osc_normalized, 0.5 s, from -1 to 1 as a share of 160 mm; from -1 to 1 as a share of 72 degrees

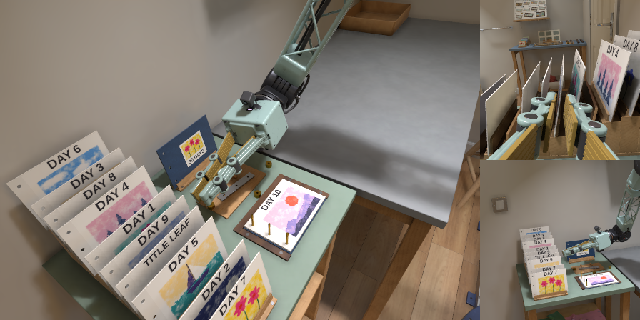R 926 219 144, 13 97 -20, 96 -18 -21, 13. Base. Camera 664 544 574, 36 -66 -66, -90 -42 -7

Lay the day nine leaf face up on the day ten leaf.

[0.046, 0.242, 0.000, -0.002, -0.007, 0.000, 0.85, 0.000, 0.000, 0.000]
